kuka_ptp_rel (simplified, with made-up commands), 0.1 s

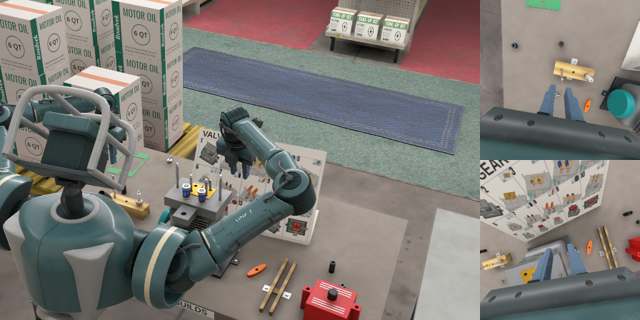R joints 122 41 -104 97 -78 85 -120, 511 -188 279, 28 0 -96, -11 -99 -3, 29. L joints 111 46 -105 89 104 -91 41, 506 257 197, 0 0 -100, 0 -100 0, 18. Torso joints 283. Base. Camera -722 -667 1165, 79 31 -54, 39 -92 5

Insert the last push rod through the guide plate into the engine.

R: PTP_REL {A1 -0.03, A2 1.96, A3 -1.86, A4 -1.06, A5 0.11, A6 -0.46, A7 -1.78}
L: PTP_REL {A1 -0.58, A2 -0.11, A3 -0.17, A4 0.05, A5 -0.33, A6 0.54, A7 0.32}
SET_torso({t1 -0.9})
